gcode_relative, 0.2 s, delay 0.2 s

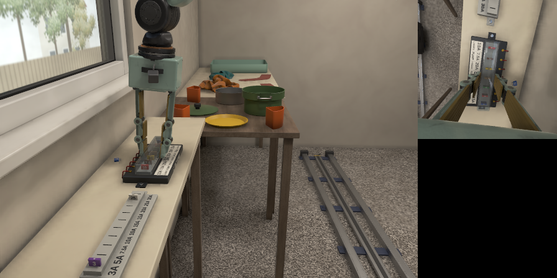R 946 -169 52, 10 0 -100, 100 -2 10, 41. Camera 734 696 376, 7 -94 -33, -100 -7 -1

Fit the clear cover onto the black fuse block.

G91 G1 X0.0 Y0.0 Z0.5 A-0.1 B0.0 C0.0 S53.6
